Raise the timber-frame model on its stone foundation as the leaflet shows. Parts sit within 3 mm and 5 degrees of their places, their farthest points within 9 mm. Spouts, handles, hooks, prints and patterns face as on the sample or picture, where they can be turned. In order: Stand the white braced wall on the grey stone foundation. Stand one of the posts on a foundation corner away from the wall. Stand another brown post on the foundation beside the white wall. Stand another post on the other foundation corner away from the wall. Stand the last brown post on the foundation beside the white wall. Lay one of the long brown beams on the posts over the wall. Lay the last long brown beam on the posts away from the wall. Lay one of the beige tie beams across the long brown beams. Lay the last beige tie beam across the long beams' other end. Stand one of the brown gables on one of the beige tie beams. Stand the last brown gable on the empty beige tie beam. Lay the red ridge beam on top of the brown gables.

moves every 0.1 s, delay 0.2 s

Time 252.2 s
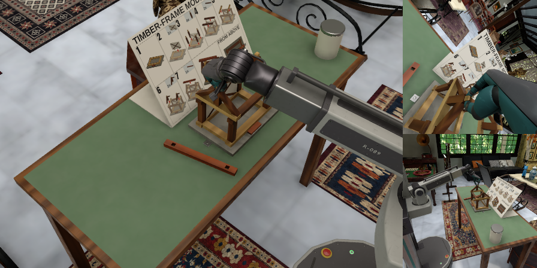C551 R520738487524595522434499575000t512540621i516561622m507532570r492529564l483531557e551696448

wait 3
R500505501
R500505500
hold
hold
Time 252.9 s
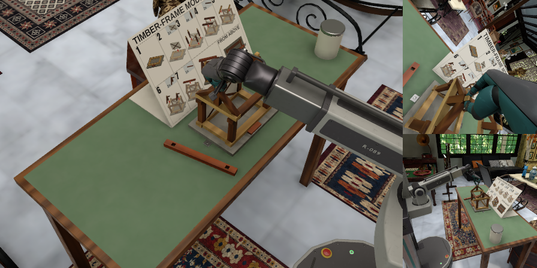C551 R520737487524595522434500575000t512540621i516561622m507532570r492529564l483531557e551696448

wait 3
R500503501t503510496i502490497
R500502501t500501500i500501500r500499500l500499500
R499500501t500499500r500500501l500500501
R499498501r500501500l500501500
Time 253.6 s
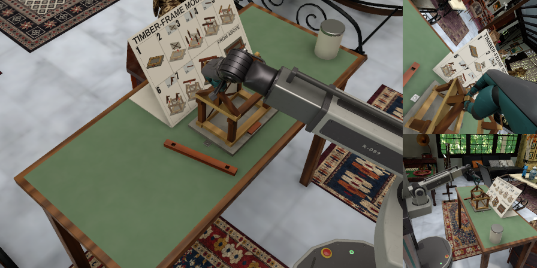C551 R520737487524595522434500575000t512540621i516562622m507532570r492529564l483531557e551695448

R499494501t500499500i500501500r500501500l500501500
R499490501500501500500r500500499
R495488501499503501500t501495499i500505500m500500501r500499500l500500501
R490490502498505501500t502488500i500511501m500502505r499500503l500499505
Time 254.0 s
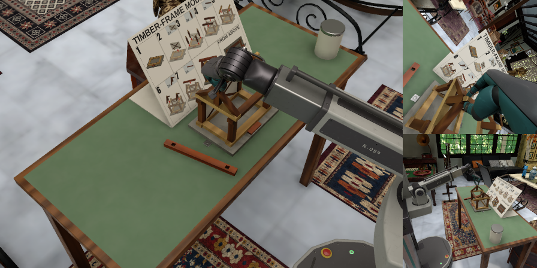C551 R519735487524595521434500575000t512538622i516563622m507532570r492529565l483531557e550693448

R484497502497509503500t502483500i499515501m500502507l500500505
R480505501496513504500t502483501i499516501m499502512r499502510l500500507
R479512499495516505500t501486500i499514499m500501507l500500507
R479517498495517505500t501491500i500508499m500502505r500501507l500501508
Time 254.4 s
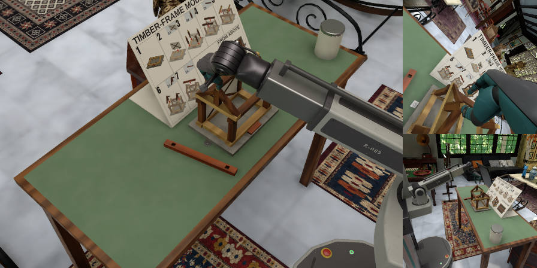C551 R512734487523597513446501584022t514521622i515580623m506534580r492530572l482531563e543691450

R482520496496518506500i500503500m500501503r500501504l500502506
R484522495496519506500i500499500m500501503
R486523493497519505500i500498500m500501504l500501502
R488524492497518505500i500497500l500500502
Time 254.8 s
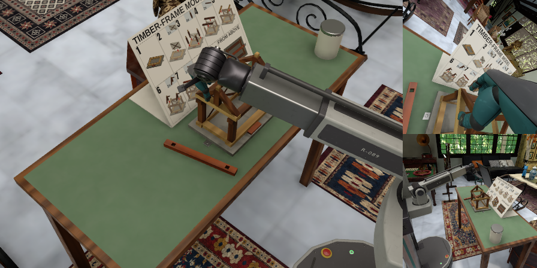C551 R506741484517598503467503594031t515514622i515585623m507535584r492531577l482532569e533696450

R491525491498519505500i500497500
R493526490498519504500
R495527488499519504500
R497529486500519504500
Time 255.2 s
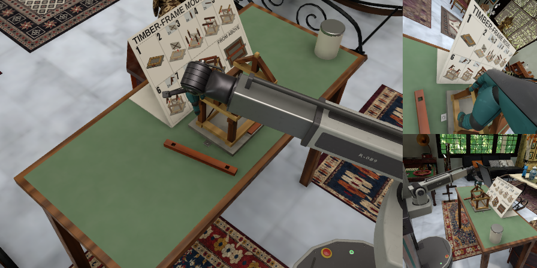C551 R501752480510599496493505600031t515514622i515582623m507536586r492531578l482532570e525704447

R500531485501519504500
R503532483501519503500
R506533481502519503500
R508533481503518502500
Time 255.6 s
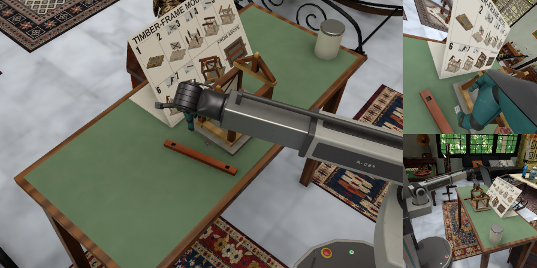C551 R501765473503600495520504598030t515514622i515582623m507536586r492531578l482532570e521715441

R509530483503515502500
R509524486503512501500
R508517489502508500500
R505510494501505500500
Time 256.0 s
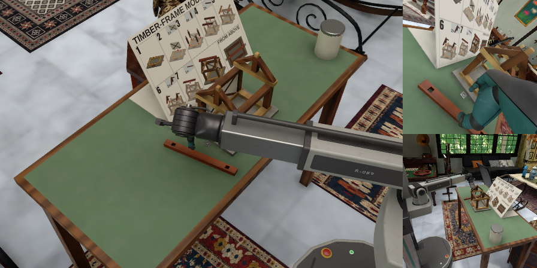C551 R505778465499600500543500590030t515514622i515582623m507536586r492531578l482532570e521727434

R502504498
hold
hold
hold
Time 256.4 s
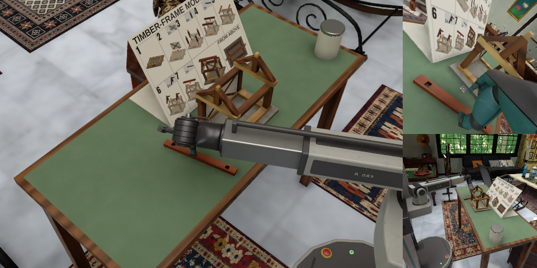C551 R505780464499600500546500589030t515514622i515582623m507536586r492531578l482532570e521729432

hold
R500507501t500502500i500494500
R500513501t500505500i500490500
R500520500499500500500t500509500i500488500
R500522500t500509500i500488500
R500520500t500507500i500490499
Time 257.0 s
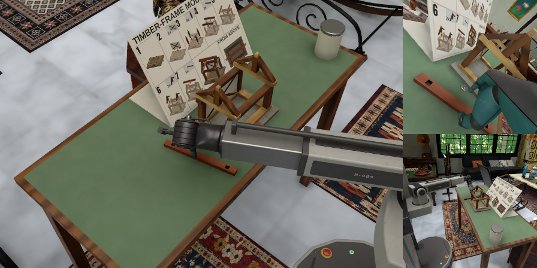C551 R505783464499600500546500589024t515516622i515575623m507536586r492531578l482532570e521733432

R500517501t500505500i500496500
R500512501t500506500i500497500
R500507501t500508500i500504501
R500503501t500502500i500499500
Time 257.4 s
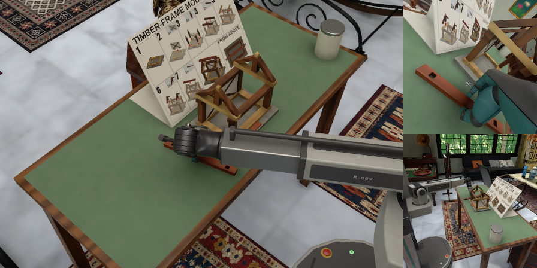C551 R505791464499600500546501589011t515525622i515565623m507536586r492531578l482532570e521739432

Rt501506498i501494499m500499499r500499498l501500499
Rt501509497i502487498m500498496r500499496l501499496
Rt501510496i502487497l502499496
Rt501512496i502488497m500498496r500499496l502499496
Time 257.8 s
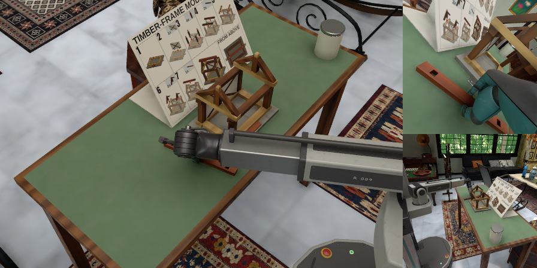C551 R505792464499600499546501589006t515529622i515565623m507536586r492531578l482532570e521740432

Ri501488497m500498496r500499496l502500496
Rm500498496r500499496l501499496
Rm500499496r500499496l501499496
Rm500499496r500499496l501499496
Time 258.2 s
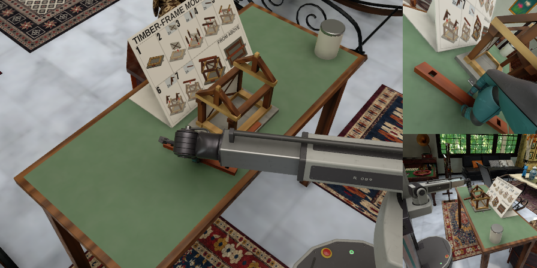C551 R505793464499600499546501589004t515529621i516563622m507534581r492530573l484531564e521740432

Rm500499496r500499496
R500499501m500499496r500499496
R500494501m500499496r500499496l500501499
R501488501499499500500
